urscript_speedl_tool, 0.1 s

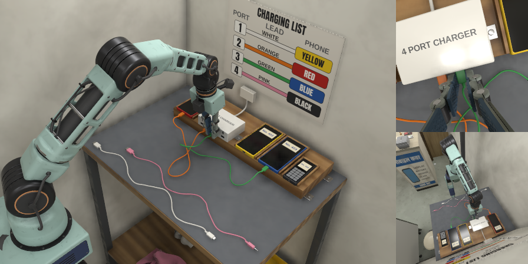R 62 921 1097, 13 98 13, 71 0 -71, 15. Base. Camera 1843, 1 65 76, 100 -2 0

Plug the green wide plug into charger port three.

speedl(in_tool([0.000, 0.000, 0.000, 0.00, 0.00, 0.00]), a=5)
rq_move(254)
set_base([0.000, 0.000, 0.00])
